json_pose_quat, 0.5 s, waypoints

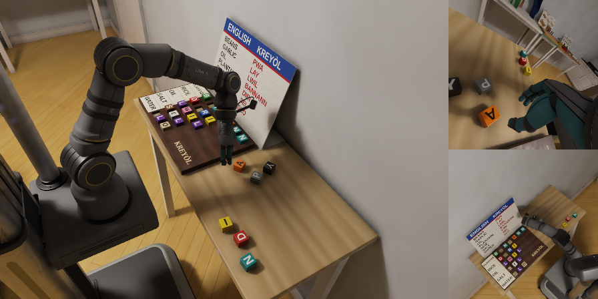R 433 -41 76, 10 0 -100, -62 -78 -6, 37, tips 13 15 105, 18 64 106, 3 64 105. Base. Camera 102 -632 755, 34 64 -69, 88 -47 0
{"arm": {"position": [0.433, -0.041, 0.076], "rotation": [0.018, -0.942, 0.331, -0.045], "gripper": 0.037, "thumb": [0.013, 0.015, 0.105], "index": [0.018, 0.064, 0.106], "middle": [0.003, 0.064, 0.105]}, "base": [0.000, 0.000, 0.000]}

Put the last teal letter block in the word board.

{"arm": {"position": [0.363, -0.235, 0.076], "rotation": [0.008, -0.839, 0.544, -0.016], "thumb": [0.013, 0.014, 0.105]}, "base": [0.000, 0.000, -0.001]}
